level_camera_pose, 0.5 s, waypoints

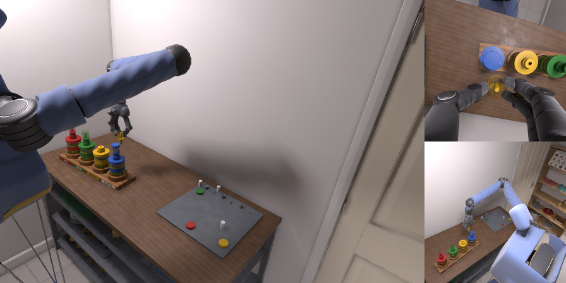R -446 660 1371, -3 100 1, -88 -3 47, 26, tips 0 -24 175, 15 24 177, -15 24 177. Base. Camera 951, 4 44 90, 99 -10 0
R388665593497600501412497547026t500500500i500500500m500500500 B500500500

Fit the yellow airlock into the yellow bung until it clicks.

R360668597498600501412498547011t500527488i500479492m500478491
